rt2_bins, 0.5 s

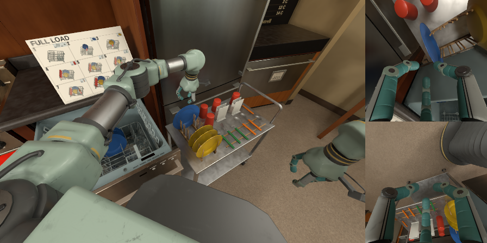R 402 -290 440, 0 0 -100, 0 100 0, 34, tips 0 -25 146, 22 12 146, -21 12 147. L 685 214 432, 13 16 -98, -62 -76 -21, 35, tips 0 26 147, 22 -13 146, -23 -13 146. Base. Head 20 48. Camera 101 26 919, 63 23 -74, 34 -94 0

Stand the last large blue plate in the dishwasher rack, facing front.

0 128 128 128 128 128 128 194 128 128 128 128 128 128 128 128 128 128 128 95 128 128 128 208 128 123 128 125 130 128 130 130 128 128 128 128 128 128
